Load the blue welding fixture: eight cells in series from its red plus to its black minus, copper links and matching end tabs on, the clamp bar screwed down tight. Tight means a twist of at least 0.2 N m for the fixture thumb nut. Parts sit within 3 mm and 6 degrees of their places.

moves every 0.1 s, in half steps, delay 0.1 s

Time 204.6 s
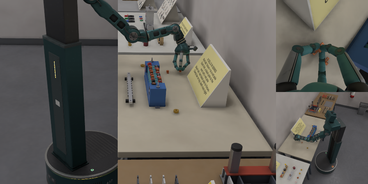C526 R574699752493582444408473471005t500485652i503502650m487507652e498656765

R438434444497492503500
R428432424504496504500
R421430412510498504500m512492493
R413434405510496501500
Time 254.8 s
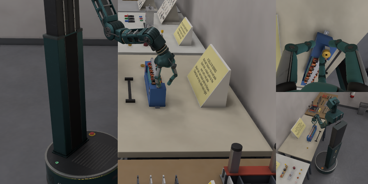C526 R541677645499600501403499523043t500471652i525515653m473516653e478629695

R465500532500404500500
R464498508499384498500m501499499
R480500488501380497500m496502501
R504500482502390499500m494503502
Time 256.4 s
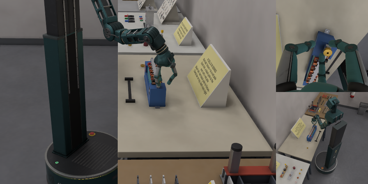C526 R539677650499600500400499497038t500471652i525515653m479512651e476630695

R480500488501380497500m496502502
R504500482502388499500m494503502
R525498487503424501500
R532498496503470501500
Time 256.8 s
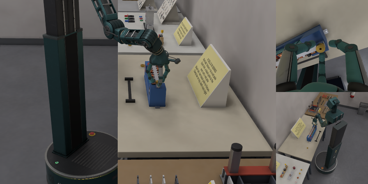C526 R537677647500600500436500424041t500471652i525515653m476514652e483620684

R521500500500534500500
R509500500500586500500
R507500501500612500500m507496498
R512500498499620498500m508495498
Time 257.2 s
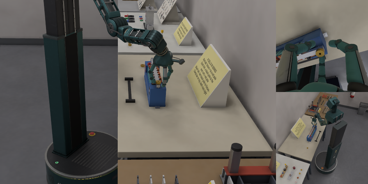C526 R539677646498600500413499451046t500471652i525515653m468518654e480624688

R517500489498620496500m510494498
R516500482498604496500m512493497
R500500509498530496500m512493497
R481500537499452498500m511494496
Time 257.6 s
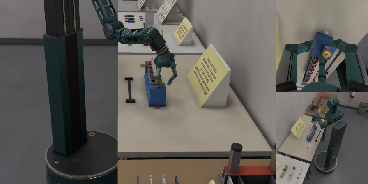C526 R541677645499600501403499523042t500471652i525515653m474515653e478629695

R465500532500404500500
R462498509500384500500m502499499
R481500490502380499500m496502502
R501500481502390499500m494503502
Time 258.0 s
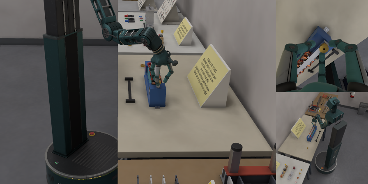C526 R535677650499600499410499456037t500471652i525515653m481511650e478626690

R509498486502430499500
R505498497502474499500
Rm498501501
hold
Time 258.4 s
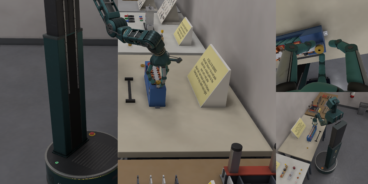C526 R536677647500600500436500423041t500471652i525515653m476514652e482620685

hold
hold
R500504504500494500500
R497504511500490500500
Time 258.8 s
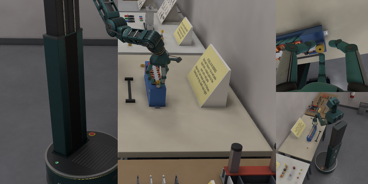C526 R536677648500600500436500423042t500471652i525515653m475515653e482621685

R497502511500492500500
Rt500502501i497498500m503498500
Rt500504501i495497500m505497500
Rt500505500
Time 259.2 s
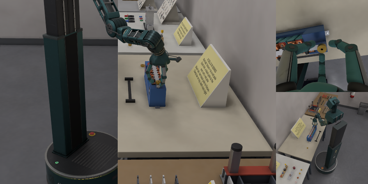C526 R535677649500600500440500420039t500472653i524514653m476514653e481621685

Rt500506500i495497500m505497500
Rt500506500i495497500m505497500
Rt500505500i495497500m505497500
Rt500506500i495497500m505497500
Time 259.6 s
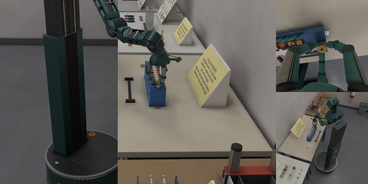C526 R535677649500600500440500420026t500479653i518511653m481511653e481621685

Rt500506499i495497499m501499499
Rt500510495i487493493m513493493
Rt500519489i476486484m525486483
R499500498501502502500t500520488i475485482m527485482
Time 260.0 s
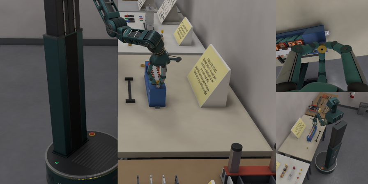C526 R536677649500600500440500420020t500482652i516509652m483510652e481621685

R498498501500520500500t500518490i477487485m525486484
R498498501500538500500t500520489i475486483m527484482
R497498499500548500500t500522488i472484481m530483479
R498498501500550500500t500524486i470483478m533481476
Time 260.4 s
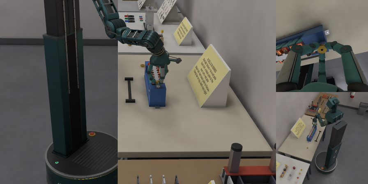C526 R536677649500600500424500436019t500483652i515509652m483510652e479624688

R498498501500550500500
R498498501500550500500
R498496501500550500500
R498496501499550498500
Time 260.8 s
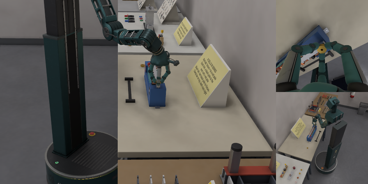C526 R535677649499600501406500467019t500483652i515509652m484509652e476628692

R499498503497550499500
R501498502498552501500
R501498502500552500500
R503498501499548498500t500526485i470484478m530483478
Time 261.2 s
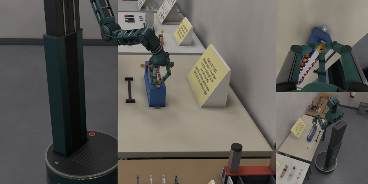C526 R535677649500600501400500506018t500481652i515508652m485509652e473631697

R504498500499530498500
R504498498500512500500
hold
hold
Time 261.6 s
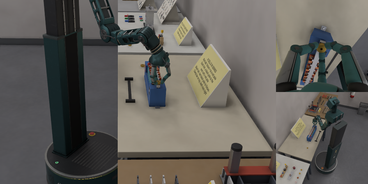C526 R535677649500600501401500515018t500481652i515508652m485509652e473632699

R504498498498524501500
R504498498498546501500
R504498498498554501500
R505498497500552500500
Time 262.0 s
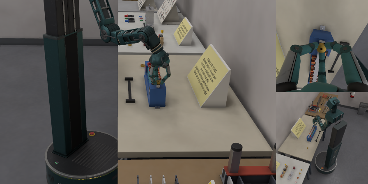C526 R535677650500600500407500538019t500481652i515509652m485509652e473633701

R503498496500534500500
hold
R498498496498504501500
hold
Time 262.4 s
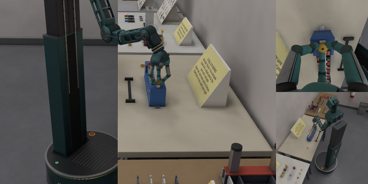C526 R536677650500600500414500551018t500484651i517510652m485508652e473634702

hold
Rt500518490i475485484m523486485
Rt500506497i491494496m508495496
Rt500499500i500500501m499500500
Rt500499500i501500500
Rt500498500i501501500m499501500
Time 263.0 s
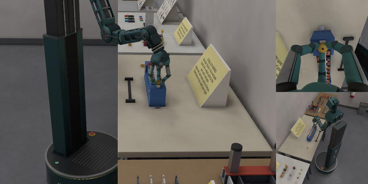C526 R536677649500600500414500551022t500482652i518510653m483510652e473634702

Ri502501499m500500499
R498500501t500495499i505503499m496502499
Rt500494500m495503499
Ri503502500m495503499
